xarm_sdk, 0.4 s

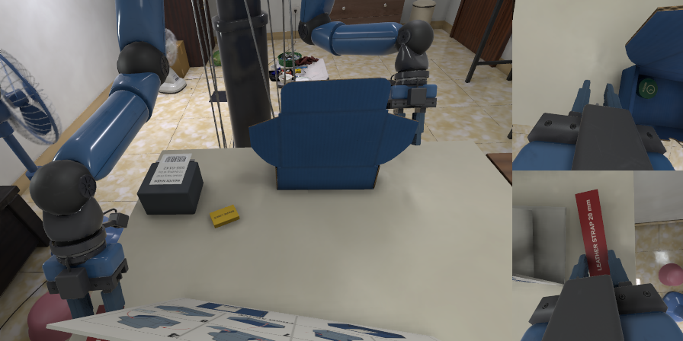R 652 -406 863, 42 -8 -91, -20 -98 0, 38. L 436 265 897, 49 -17 -86, -31 -95 1, 28. Base. Camera 908 -182 1323, -74 13 -65, 24 97 -8
right.set_servo_cartesian([652.5, -406.2, 862.9, -180.0, -25.2, -11.5])
right.set_gripper_position(348)
left.set_servo_cartesian([435.7, 265.2, 896.7, 179.3, -31.1, -18.0])
left.set_gripper_position(256)
base.move(0.0, 0.0, 0.0)

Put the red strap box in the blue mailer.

right.set_servo_cartesian([596.7, -367.0, 890.6, -177.0, -36.7, -13.1])
right.set_gripper_position(305)
left.set_servo_cartesian([435.5, 265.2, 897.0, 179.3, -31.1, -18.0])
base.move(-0.2, 0.0, 0.0)
